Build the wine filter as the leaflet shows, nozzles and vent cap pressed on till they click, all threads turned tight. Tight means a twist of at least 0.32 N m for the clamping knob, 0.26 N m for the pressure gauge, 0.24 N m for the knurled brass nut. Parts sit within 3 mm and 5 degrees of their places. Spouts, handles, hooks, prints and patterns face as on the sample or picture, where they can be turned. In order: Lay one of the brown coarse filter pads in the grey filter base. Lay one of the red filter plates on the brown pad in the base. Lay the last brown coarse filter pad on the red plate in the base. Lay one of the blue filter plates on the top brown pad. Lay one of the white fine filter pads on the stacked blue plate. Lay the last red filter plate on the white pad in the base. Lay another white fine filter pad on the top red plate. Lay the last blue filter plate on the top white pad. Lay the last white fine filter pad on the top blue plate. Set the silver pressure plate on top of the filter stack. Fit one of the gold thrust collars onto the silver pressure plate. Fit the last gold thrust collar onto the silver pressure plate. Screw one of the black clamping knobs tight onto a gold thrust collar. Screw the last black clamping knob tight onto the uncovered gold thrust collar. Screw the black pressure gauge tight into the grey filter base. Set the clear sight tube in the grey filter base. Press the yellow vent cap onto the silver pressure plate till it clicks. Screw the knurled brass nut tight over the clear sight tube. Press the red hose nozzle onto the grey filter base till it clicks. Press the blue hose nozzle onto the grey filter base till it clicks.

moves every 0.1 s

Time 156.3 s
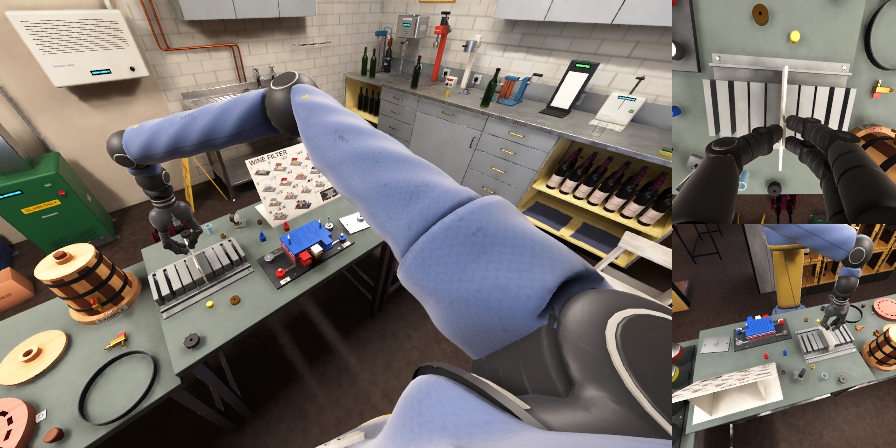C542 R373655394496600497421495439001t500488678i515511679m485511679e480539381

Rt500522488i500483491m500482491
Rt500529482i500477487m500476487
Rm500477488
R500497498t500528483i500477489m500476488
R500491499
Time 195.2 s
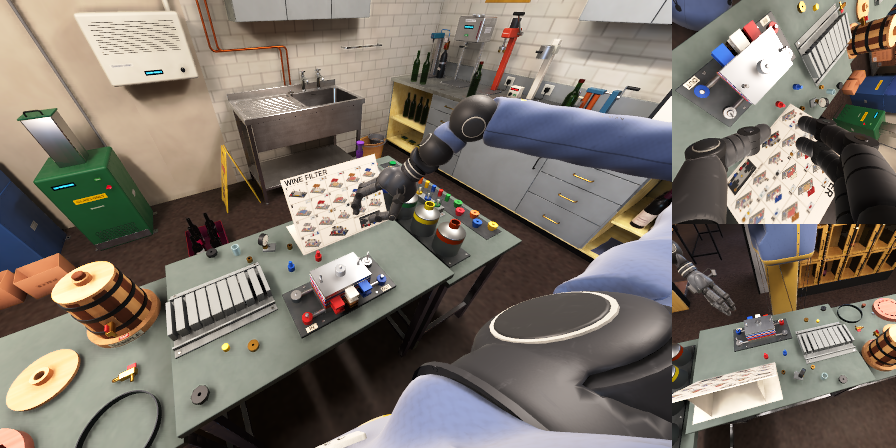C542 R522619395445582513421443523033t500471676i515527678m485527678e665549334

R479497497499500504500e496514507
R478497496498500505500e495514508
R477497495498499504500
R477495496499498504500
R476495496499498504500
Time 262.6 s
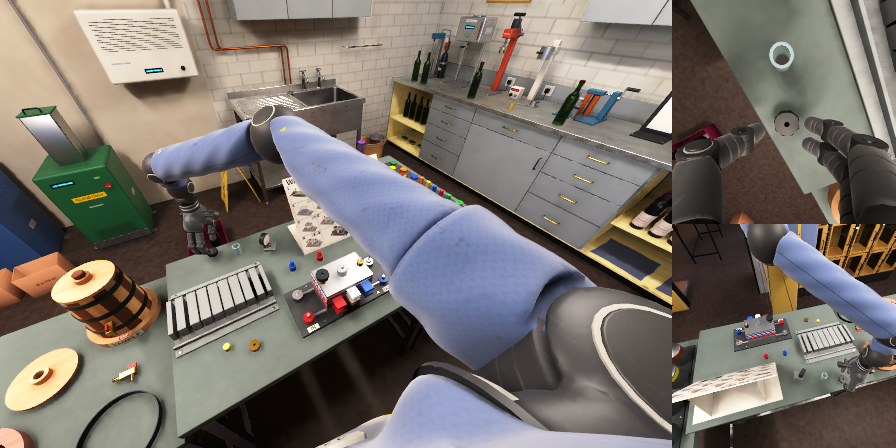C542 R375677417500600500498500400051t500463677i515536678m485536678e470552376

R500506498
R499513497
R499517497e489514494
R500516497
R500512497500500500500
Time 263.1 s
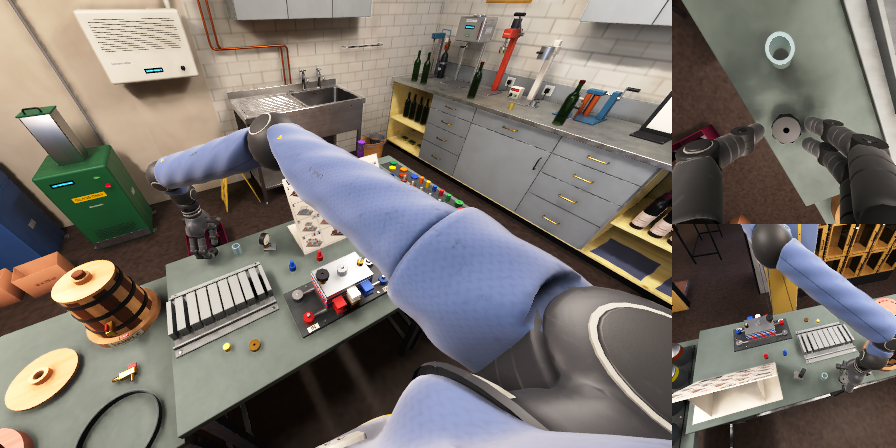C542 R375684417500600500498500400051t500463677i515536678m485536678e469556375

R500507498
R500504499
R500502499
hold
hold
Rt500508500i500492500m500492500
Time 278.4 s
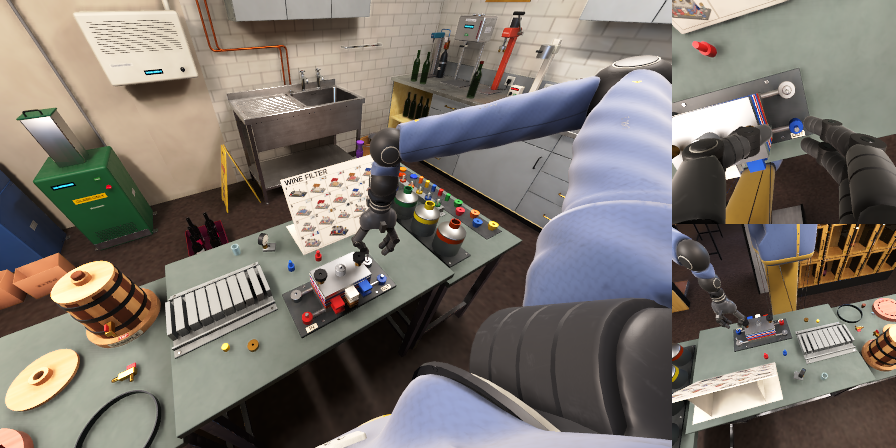C542 R531654389500600500598500519039t500473674i515535678m485534678e630531370

R498499499500500500500t500494502
R499499499t500492502
R501498502t500490503
R500498505t500489503
R487499506t500491502
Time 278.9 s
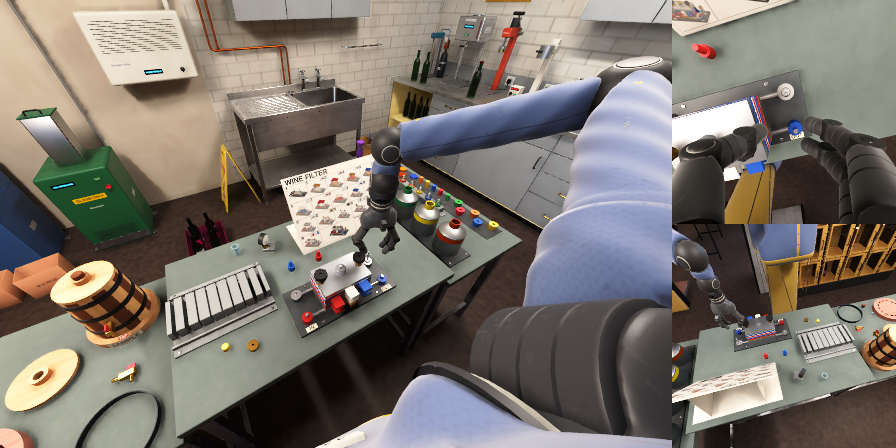C542 R532654390500600500598500519047t500465677i515535678m485534678e630531370

R474499504
R470499495t500497500e474490516
R474499484t500502500
R483499474t500504499
R492501470t500505499i500497499m500498500
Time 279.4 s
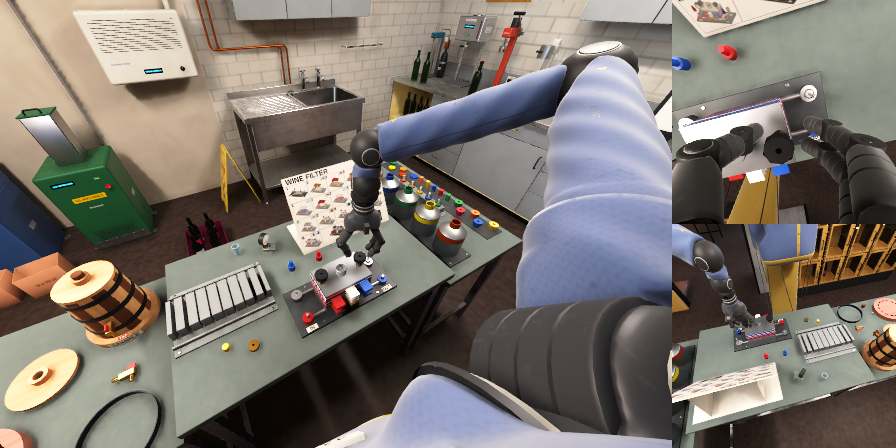C542 R520654385501600500598499519050t500462677i515535678m485534678e618527377

R497501480t500504499i500496499
R499499493500496500500t500511497i500491498m500492499
R499499499499480500500t500504499i500498500m500498500
R499499499499465500500t500510498i500493499m500493499e504498498
R500498498500459500500t500496502i500503501m500503501
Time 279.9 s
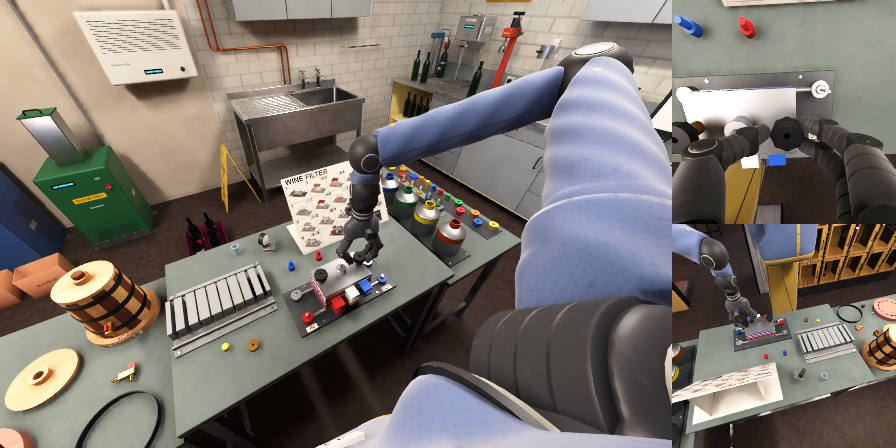C542 R518655381500600500588500547035t500472675i515529677m485529677e617527378

R501498498500457500500t500497502i500501501m500502501
R501498498500457500500m500502501e504500498
R501499499500460500500t500503500i500496500m500496500
R500499499500475500500t500504500i500495500m500495500
R499499499500491500500t500504499i500497499m500498499
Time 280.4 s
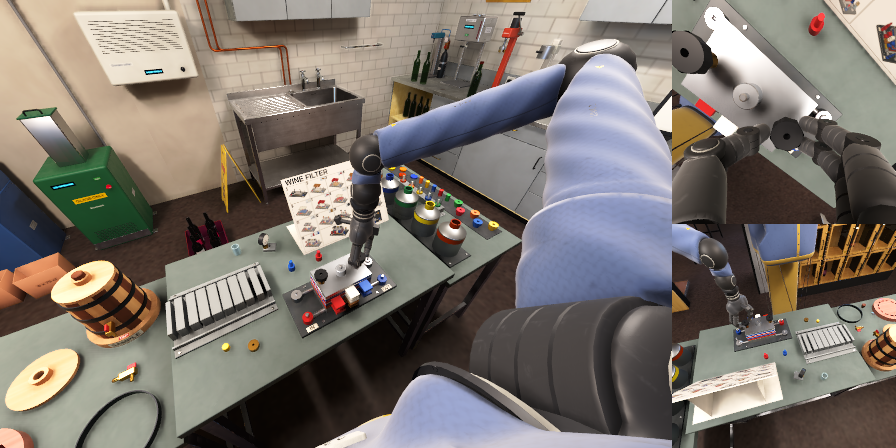C542 R519655381500600500536500593034t500471677i515528678m485528678e617526378

Rt500511497i500491498m500492498
R499498498t500513495i500489496m500490497
Rt500514495i500489497m500489497
Rt500510496i500491497m500492497
Rt500506498i500494498m500494498
hold
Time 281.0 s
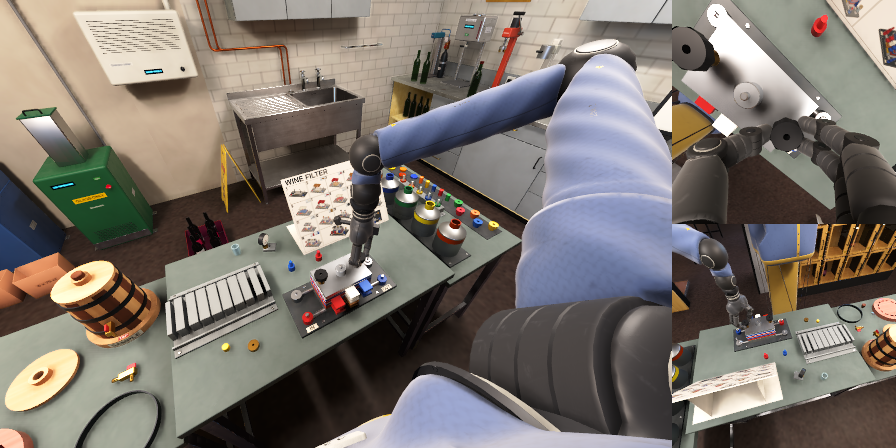C542 R519655381500600500535500594030t500474676i515527678m485526677e617526378

R499498498500511500500
R499498498500530500500t500507498i500493498e502502499
R499498499500542500500t500510497i500490498m500491498
R499498499500546500500t500512496i500488497m500489497e502504499
R499498498500547500500t500514495i500487496m500488496
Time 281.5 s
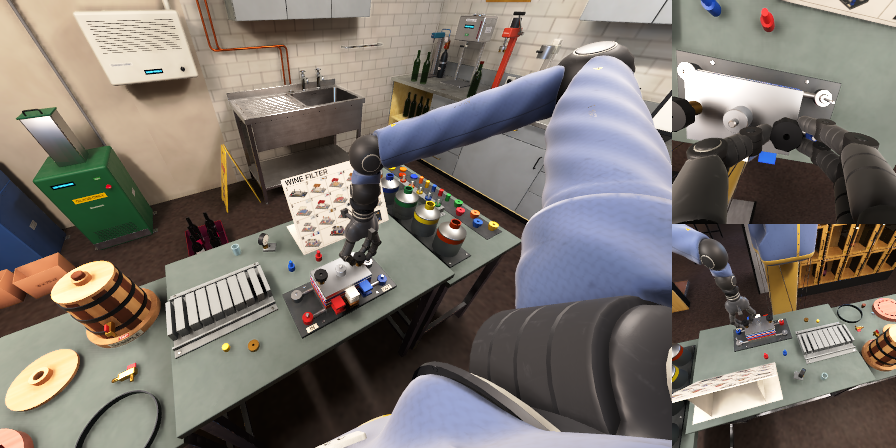C542 R519656381500600500585500552029t500475676i515526678m485526677e617527378

R499498498500547500500i500488497m500489497e502505499
R499498498500547500500t500512496i500489497m500490497
R499498498500546500500e502504499
R499498498500546500500t500511497i500490497m500491498
R499498498500547500500t500510497m500492498e502505499
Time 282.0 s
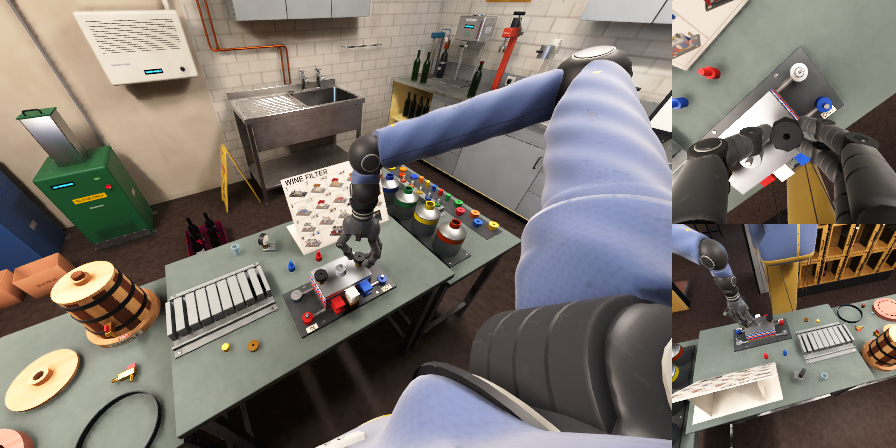C542 R518656381500600500594500465029t500474676i515526678m485526677e617528378

R499498498500547500500i500491497
R499498498500546500500t500510497m500493498e502504499
R499498498500546500500t500509497
R499498498500547500500i500493498m500494498e502505499
R499498498500547500500t500508497
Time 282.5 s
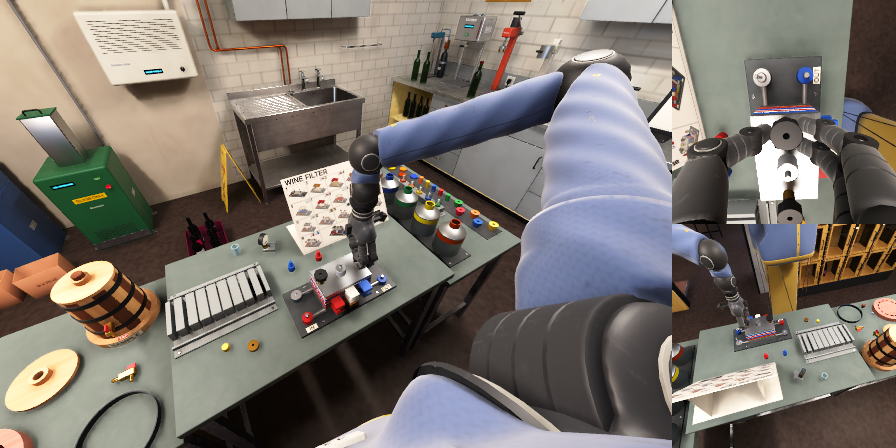C542 R519656382500600500531500405029t500474676i515526678m485525677e618530378

R499498498500546500500e505502498
R499498498500546500500
R499498498500547500500t500510497i500492498m500494499
R499498498500547500500t500511497i500491498m500494499e506504498
R499498498500547500500
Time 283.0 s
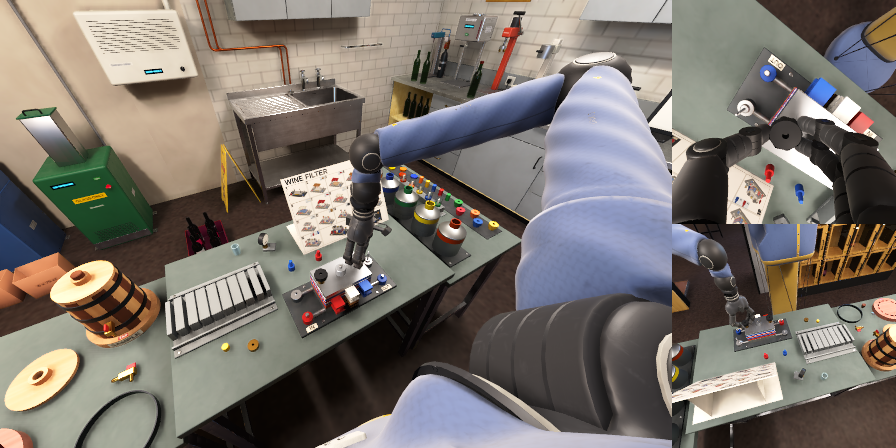C542 R519655382500600500444500417029t500473676i515526678m485524677e618531378

R499498497500546500500i500492498e503504499
R499498498500546500500t500510497i500494498m500496499
R499499498500547500500t500509497i500495498m500498499e506503498
R499499497500547501500t500508498i500496499
R499498497500546500500t500507498m500499500
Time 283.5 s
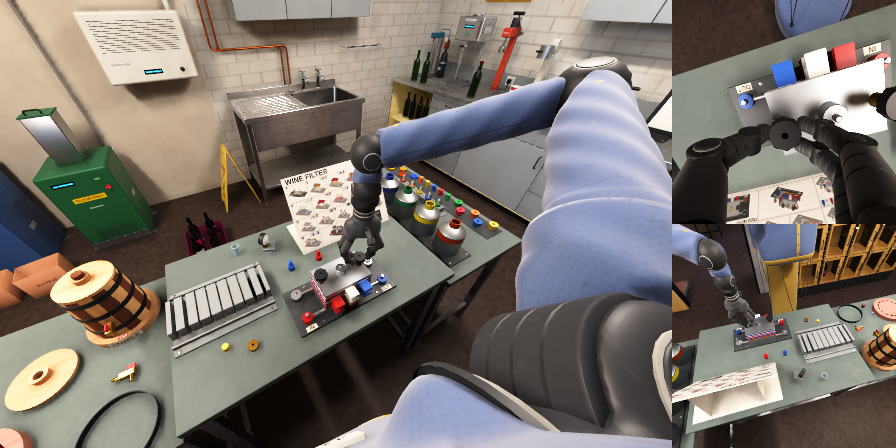C542 R519655382500600500400500492030t500473676i515525678m485524677e619532378

R499499497500546500500t500508498m500498500e503503499
R498499497500547500500
R498498497500547500500
R499499497500546500500e505504498
R498499497500546501500t500507498i500497499m500499500
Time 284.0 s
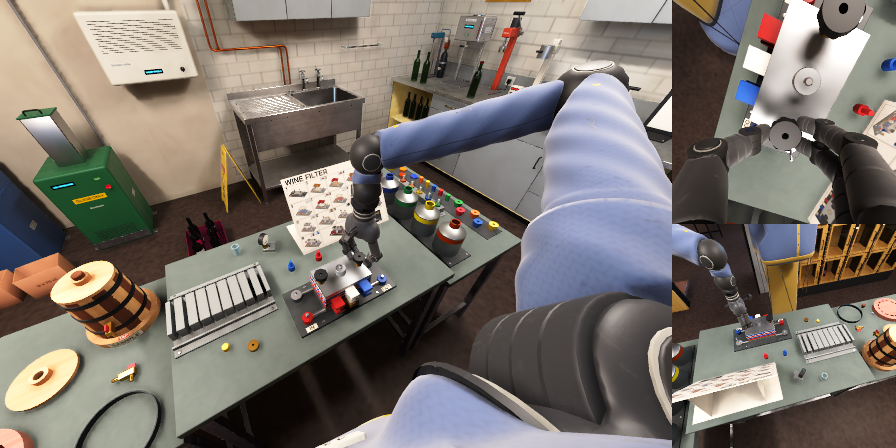C542 R519655381500600500432500573030t500473677i515525678m485525678e620534378

R498498497500534500500t500503499i500499500
R499499498500514500500t500499500i500501500m500499500
R499499499500490500500t500498500i500502500m500501500e504498498
R499499499500468500500t500497500i500503500m500502500
R499499499500456500500t500496500i500504500m500504500
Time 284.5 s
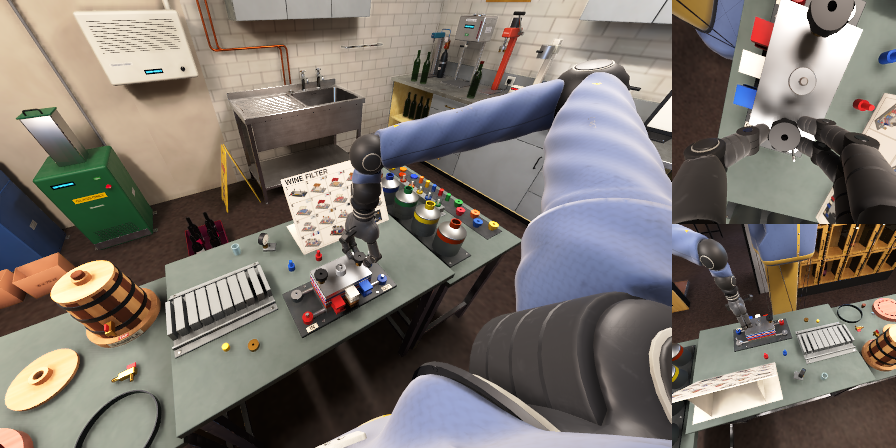C542 R519655381500600500424500565036t500470677i515528678m485527678e620533378

R500498499500453500500t500496500i500504500m500504500e504499498
R500498500500454500500
R499498500500454500500t500499500i500502500m500502500e502499499
R499499499500454500500
R499499499501453500500m500501500e501499499
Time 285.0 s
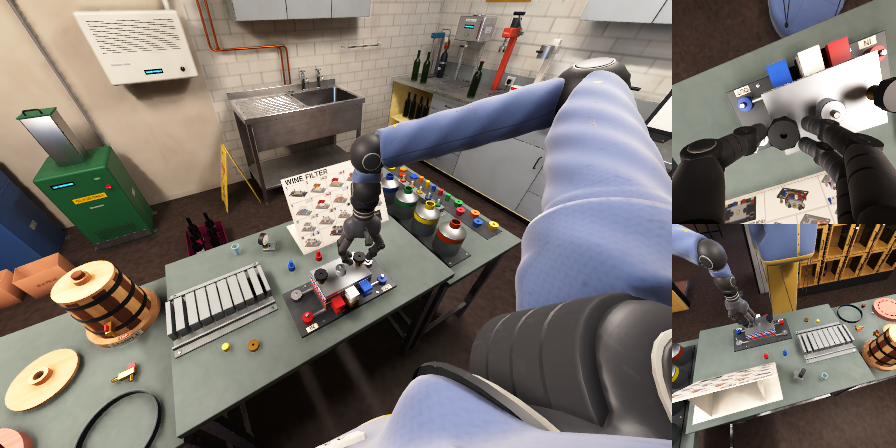C542 R519655382500600500402500482042t500466677i515531678m485531678e619533378

R499499499501453500500m500501500
R499498498500454500500e501499499
R499499498500454500500
R498499499500454500500e499499500
R498498499500454500500
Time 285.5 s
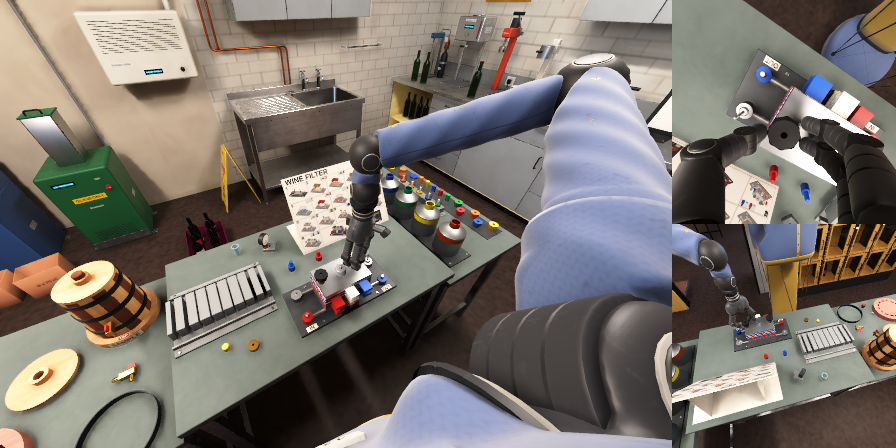C542 R519656382500600500453500412043t500466677i515532678m485532678e618531378

R498498499501453500500e501498499
R499499498501453500500
R499498498500454500500
R500498497500454500500e500500499
R500499497500454500500
